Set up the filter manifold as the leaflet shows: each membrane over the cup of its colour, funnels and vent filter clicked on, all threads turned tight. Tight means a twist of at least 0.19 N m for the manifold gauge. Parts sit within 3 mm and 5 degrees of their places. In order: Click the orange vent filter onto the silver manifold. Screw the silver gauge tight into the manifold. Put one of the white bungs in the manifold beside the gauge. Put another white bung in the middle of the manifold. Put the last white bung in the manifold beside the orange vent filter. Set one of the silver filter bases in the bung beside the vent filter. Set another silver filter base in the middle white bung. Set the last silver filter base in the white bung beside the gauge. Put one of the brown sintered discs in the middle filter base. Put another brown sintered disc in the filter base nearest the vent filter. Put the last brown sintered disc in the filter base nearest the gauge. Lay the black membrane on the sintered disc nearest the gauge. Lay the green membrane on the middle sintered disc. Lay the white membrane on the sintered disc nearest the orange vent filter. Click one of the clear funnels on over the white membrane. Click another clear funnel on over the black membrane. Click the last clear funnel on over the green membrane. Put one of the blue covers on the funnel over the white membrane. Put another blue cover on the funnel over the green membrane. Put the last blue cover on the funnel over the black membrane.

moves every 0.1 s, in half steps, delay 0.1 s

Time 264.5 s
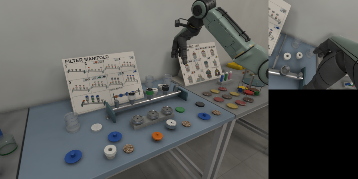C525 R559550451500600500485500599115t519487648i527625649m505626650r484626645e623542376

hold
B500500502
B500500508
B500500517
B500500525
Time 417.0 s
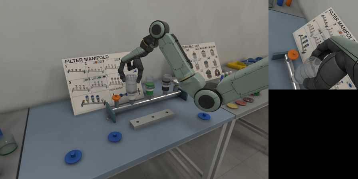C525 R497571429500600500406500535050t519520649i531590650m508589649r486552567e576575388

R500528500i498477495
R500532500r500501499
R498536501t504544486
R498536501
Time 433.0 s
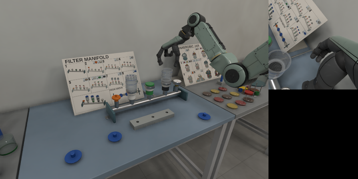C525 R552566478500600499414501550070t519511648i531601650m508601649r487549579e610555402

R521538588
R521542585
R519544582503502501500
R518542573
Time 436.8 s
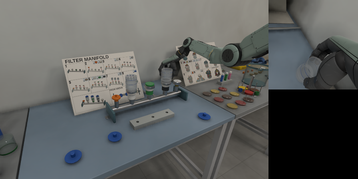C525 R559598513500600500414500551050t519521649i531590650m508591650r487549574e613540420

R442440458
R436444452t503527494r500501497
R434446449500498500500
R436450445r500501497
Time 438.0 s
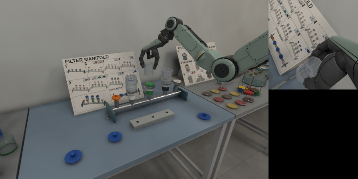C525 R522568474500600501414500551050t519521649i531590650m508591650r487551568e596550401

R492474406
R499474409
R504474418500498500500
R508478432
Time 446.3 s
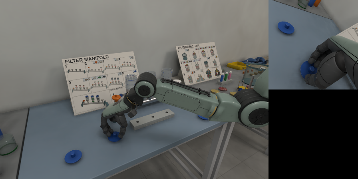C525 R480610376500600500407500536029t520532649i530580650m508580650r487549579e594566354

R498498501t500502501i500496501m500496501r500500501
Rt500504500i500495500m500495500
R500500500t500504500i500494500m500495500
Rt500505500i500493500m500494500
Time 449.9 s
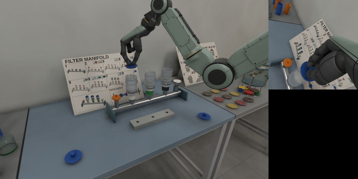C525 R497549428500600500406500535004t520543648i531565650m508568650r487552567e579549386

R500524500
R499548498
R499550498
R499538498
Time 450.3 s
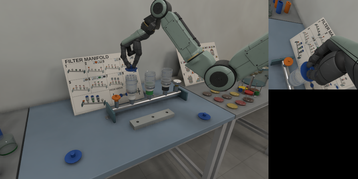C525 R497554428500600500406500535004t520543648i531565650m508568650r487552567e581551384

R500528500
R500520500
R500510500
R500508500
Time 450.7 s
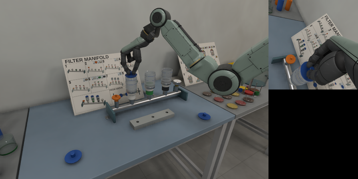C525 R497560428500600500406500535004t520543648i531565650m508568650r487552567e584553382

hold
hold
Rt501511497i499494498m499494497
R500504500t500504499i500498499m500498499
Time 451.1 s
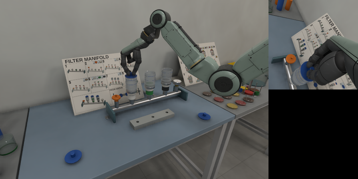C525 R496561428499600500406500535005t520542648i531565650m508567650r487552567e584554382

R500502500t500499500i500501500m500501500
hold
R500500500t500499500i499501500m500501500
Ri500501500m500501500
R500498500t500497500i500503500m500503500
R500494500t500493500i500509500m500508500r500498504
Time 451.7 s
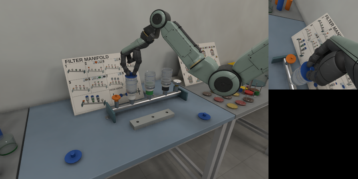C525 R497561428500600500406500535009t519540649i531567650m508570650r487552567e584554382

R500480500t500490500i499514500m500511500r500497507
R498468497t500494500i500510500m500507500r500497508
R484480474t500498500i500504500r500499507
R466504448500498500500t500502500r500499505
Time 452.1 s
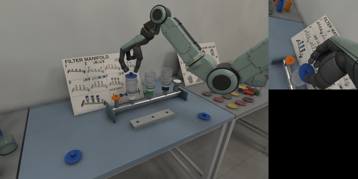C525 R496557428500600500406500535028t519532649i531579650m508579650r487549574e583552383

R455524429r500500504
R449534423500498500500t500501500
R449538423500498500500
R451538422500498500500
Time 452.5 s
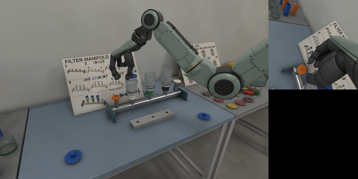C525 R486562412500600500406500534027t519533649i531579650m508580650r487549579e580553376

R451538422500496500500
R449538423
R448536422
R451536422501498502500
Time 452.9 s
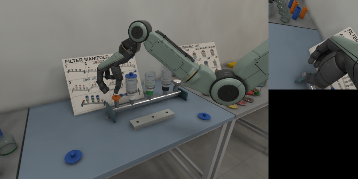C525 R474571395501600500405501532027t519533649i531579650m508580650r487549580e577554367

R451536422
R451536422499498503500
R448534422498498501500
R448534422500498500500
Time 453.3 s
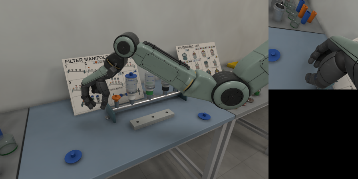C525 R464578380500600500405500531027t519533649i531579650m508580650r487549580e573553359

R449536423501498502500
R451534422499498503500
R455530429
R457526437499498503500
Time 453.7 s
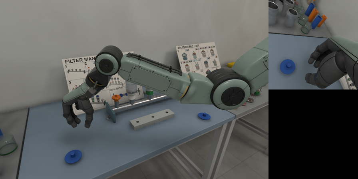C525 R452587360501600500404501529027t519533649i531579650m508580650r487549580e566548352

R467522450
R477516465
R488506484
hold
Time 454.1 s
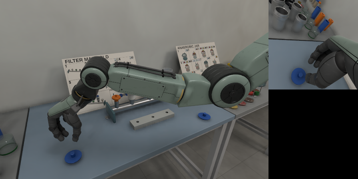C525 R445591350500600500404500528027t519533649i531579650m508580650r487549580e561543346

hold
hold
hold
R500528500
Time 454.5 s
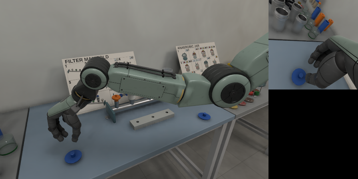C525 R445591350500600500404500528027t519533649i531579650m508580650r487549580e561543346

R500556500
R501570502
R500568500
R500556500
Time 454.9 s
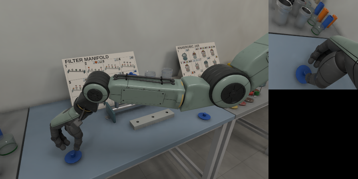C525 R445603350500600500404500528027t519533649i531579650m508580650r487549580e561543346

R500538500
R501518502
hold
hold
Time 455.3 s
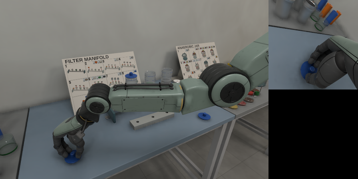C525 R445610350500600500404500528027t519533649i531579650m508580650r487549580e561542346

hold
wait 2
R502500499
hold
hold
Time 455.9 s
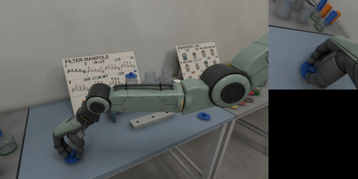C525 R445610350500600500404500528027t519533649i531579650m508580650r487549580e561543346

hold
Rt500503500i500496500m500496500
R500498500t500504500i500494500m500495500
Rt500504500i500494500m500495500
Rt500504500i500494500m500494500
Rt500504500i500494500m500495500
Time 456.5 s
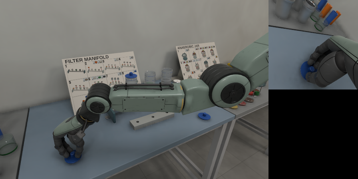C525 R445610350500600500404500528018t520537649i531574650m508575650r487549580e561543346

Rt500504500i500494500m500494500
Rt500504500i500494500m500494500
Rt500501500i500494499m500494499
Rt500503499i499498499m500498499
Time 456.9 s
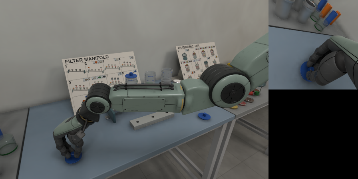C525 R445610350500600500404500528008t520540649i531567651m508569651r487549580e561543346

Rt501510497i499497498m500497497r500500497
Rt502516495i498495498m499495497
Rt501516495m499494497r500500496
R503490501i498492497m499493497r500500497
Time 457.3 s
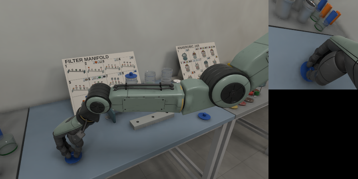C525 R445610350500600500404500528006t520541648i531566650m508568650r487549578e561543346

R507474503t501509498i499494498m500495498r500500497
R517458509r500500497
R532446518r500501497
R547442528t501512496i499494497m500494497r500501497
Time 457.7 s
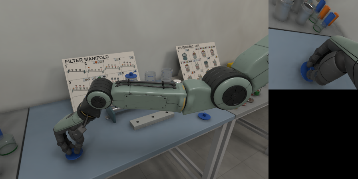C525 R447605351499600500404499528006t519542648i531566650m508568650r487549573e564546347

R556440534t501514495i498493497m500493497r500501497
R562440537501498497500r500501497
R567442541r500501497
R570442546r500501498
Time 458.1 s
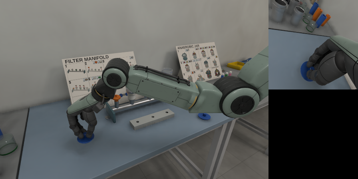C525 R459592358499600500404499528005t519542648i531566650m508568650r487550569e573554349

R571444548t502514496r500501499
R572446553
R574450556499498498500
R572454557
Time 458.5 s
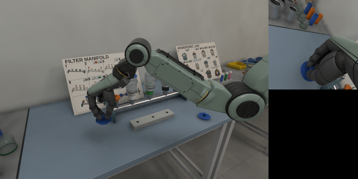C525 R474579368499600500404499528005t520542648i530566650m508568650r487551567e582560354

R571458560
R572464564
R570466570
R568468573
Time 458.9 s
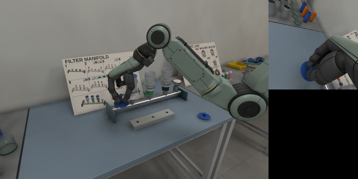C525 R490570381499600500404499527005t520542648i530566650m508568650r487551567e589563359

R563470577
R559472581501498497500
R555472586
R550472587
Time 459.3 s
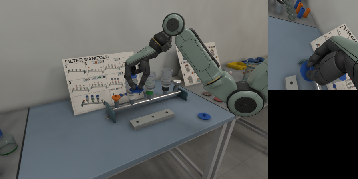C525 R505564398499600500403499526005t520542648i530566650m508568650r487551567e593564367

R544472588
R539470591
R533468592
R529470590
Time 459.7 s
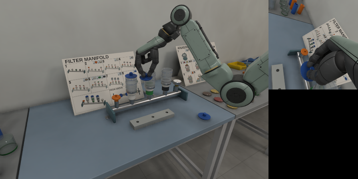C525 R515557417500600500403500526005t520542648i530566650m508568650r487551567e594561378

R523470584
R518472573
R513478556
R507484538
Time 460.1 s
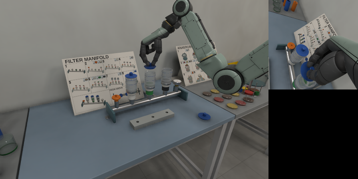C525 R520551436500600500403500526005t520542648i530566650m508568650r487551567e593555390

R501492518t501513496i499493498
R500498504t501509497i499495498m499494497
hold
Ri499495498
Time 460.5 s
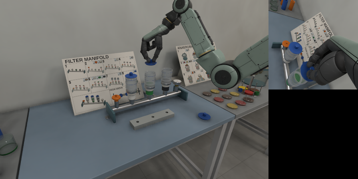C525 R521549441500600500403500526005t520542648i531566650m508568650r487551567e593553394

R500508500500498500500i499495499m500495498
R498530501
R498548501
R500546500
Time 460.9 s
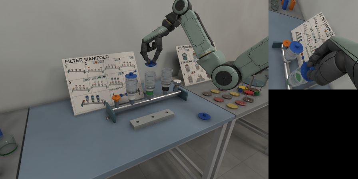C525 R521552441500600500403500525005t520542648i531566650m508568650r487551567e594554393

R500536500
R500526500
R502518499
R500510500
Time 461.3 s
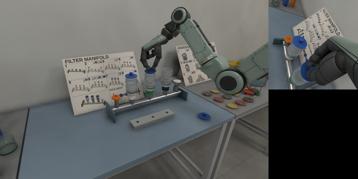C525 R521560441500600500403500525005t520542648i531566650m508568650r487551567e597557389

R500506500
hold
Rt501510497
Rt501512497i499494498m500494498
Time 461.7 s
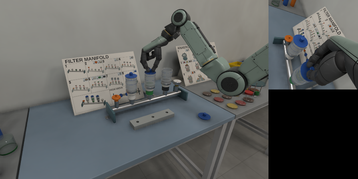C525 R521561441500600500403500525005t520542648i531565650m508568650r487551567e597558389

Rt501514496m500493497
R500504500t501509497i499496498m500496498
Rt500502499i499499499m500499499
Rt500499500i500501500m500501500
hold
Rt500499500i500501500m500501500
R500500500t500499500i500502500m500502500
Rt500496500i500505500m500505500
R499498498t500492500i500511500m500510500r500498504
R499492498t500491500i500515500m500510500r500497507
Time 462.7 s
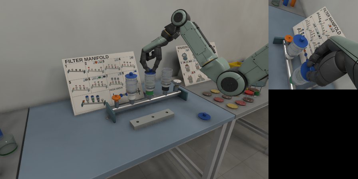C525 R521562441500600500403500525011t519539648i531569650m508571650r487551567e597558389

R500476500t500494500i500509500m500506500r500497508
R506462499t500499500i500502500m500501500r500499507
R525456492t500502500r500500505
R547466481500498500500
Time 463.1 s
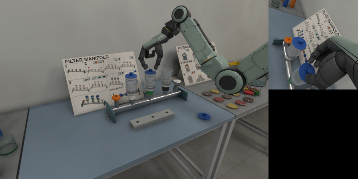C525 R522557441500600500403500525030t519531648i531581650m508580650r487548576e596556390

R570492472r500500502
R584518465499496498500
R588534463
R586538464497496499500
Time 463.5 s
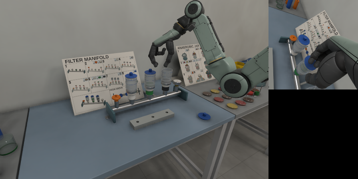C525 R536554435500600501403500523027t519533648i531580650m508579650r487548580e603561388

R586540464
R587544466499496498500
R584546465
R583548466499498498500
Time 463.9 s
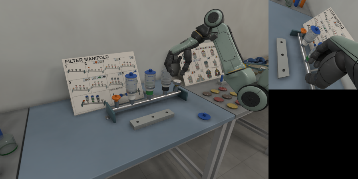C525 R555563427499600500402499521027t519533648i531580650m508579650r487548580e617569376

R581554467499498498500
R578558467499496498500
R575562469
R570564472499498498500
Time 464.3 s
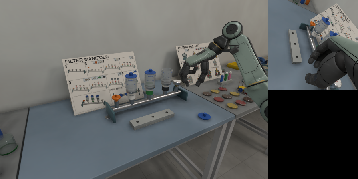C525 R570573421499600500402499519027t519533648i531580650m508579650r487548580e630574360

R560562475
R550554479
R537542484501498497500
R526530489
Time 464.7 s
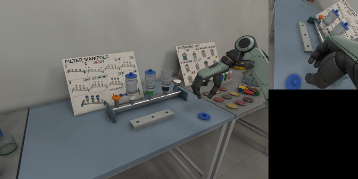C525 R586587414499600500402499518027t519533648i531580650m508579650r487548580e637575343

R513516494
hold
hold
R498498501500500500500
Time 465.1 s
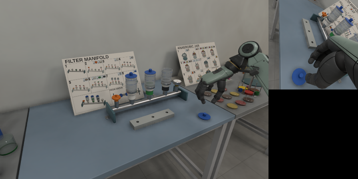C525 R590592412500600500401500517027t519533648i531580650m508579650r487548580e638575339

hold
R500508500
R500534500
R501556502
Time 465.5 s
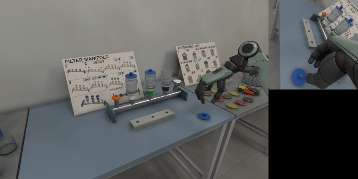C525 R589592413500600500401500517027t519533648i531580650m508579650r487548580e638575338

R500566500
R502564499
R500550500
R500534500
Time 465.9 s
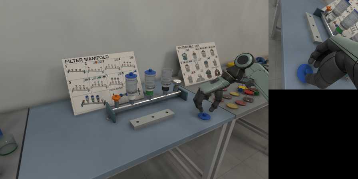C525 R590606413500600500401500517027t519533648i531580650m508579650r487548580e639575333

R500516500
hold
hold
hold
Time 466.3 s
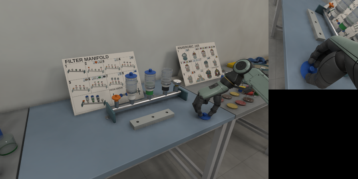C525 R590610413500600500401500517027t519533648i531580650m508579650r487548580e639574332

hold
Rt500501500i500498500m500498500
Rt500504500i500495500m500496500
Rm500496500
Rt500504500i500495500m500495500
Rt500503500i500495500m500495500
Rt500503500i500495500m500495500
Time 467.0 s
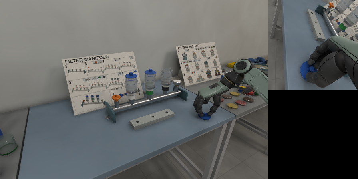C525 R590610413500600500401500517019t519536648i531575650m508575650r487548580e639574331

Rt500503500i500495500m500495500
Rt500503500i500495500m500495500
Rt500504500i500494500m500495500
Rt500499500i500494500m500501500
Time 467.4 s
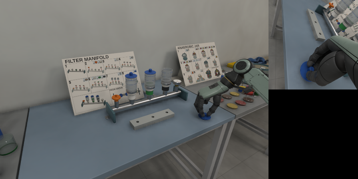C525 R590610413500600500401500517009t520540649i531568650m508569650r487548580e639574331

Rt500502499i499499499m500499499
Rt501508498i499498498m499496498r500500498
Rt501513497i499497498m499494498r500500496
hold
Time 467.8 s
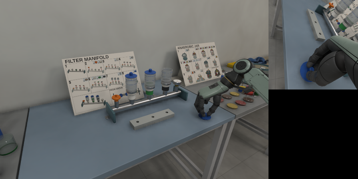C525 R590610413500600500401500517007t520540648i531566650m508568650r487548579e639574331

R500494500i499495498r500500496
R497480502500502500500r500500497
R490462503500504500500m500494497r500500497
R480446510500506500500r500501497
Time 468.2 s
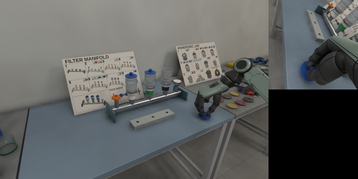C525 R589608413500600500402500518005t520542648i531566650m508568650r487548574e639574332

R471434518500506500500
R463424520498508501500r500501497
R458418523498510501500
R456420527500512500500r500501497
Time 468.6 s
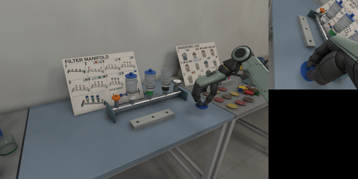C525 R583594416500600500403500523005t520542649i531566649m508567650r487549571e638575341

R455422530500512500500
R454422532500512500500r500501498
R452424536500514500500r500502499
R452428541498518501500
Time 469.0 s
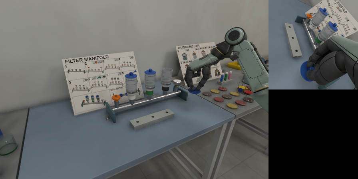C525 R573576423500600500405500532005t520542649i531566649m508567650r487550568e631575358

R451432546498520501500
R448436550501522502500
R449440554501522502500
R447448560500522500500
